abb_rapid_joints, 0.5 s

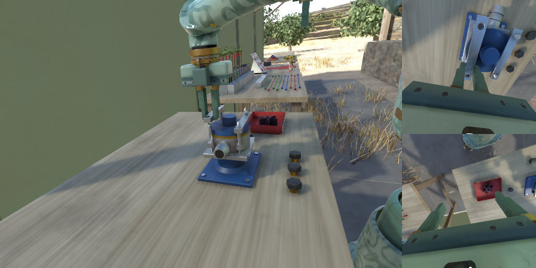R joints 134 53 -97 112 -107 128 -165, 399 -244 369, 0 0 -100, 0 100 0, 110. L joints 104 33 -104 68 -111 99 -84, 598 247 166, 0 0 -100, -100 -4 0, 17. Torso joints 321. Base. Camera 401 707 309, 42 -83 -36, -91 -41 -11
T_ROB_R: MoveAbsJ [133.9,53.1,-96.7,111.9,-107.3,128.3,-165.3], vmax, fine, tool0;
T_ROB_R: g_MoveTo 110.0;
T_ROB_L: MoveAbsJ [104.4,32.6,-103.7,68.3,-111.4,99.3,-83.7], vmax, fine, tool0;
T_ROB_L: g_MoveTo 17.4;
Set_torso [321.1];
Set_base [0.0,0.0,0.0];

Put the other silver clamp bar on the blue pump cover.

T_ROB_R: MoveAbsJ [133.9,53.2,-96.7,112.0,-107.3,128.3,-165.3], vmax, fine, tool0;
T_ROB_L: MoveAbsJ [102.3,32.7,-103.6,68.4,-111.6,97.1,-82.6], vmax, fine, tool0;
T_ROB_L: g_MoveTo 0.0;
Set_base [-0.1,-0.1,0.0];
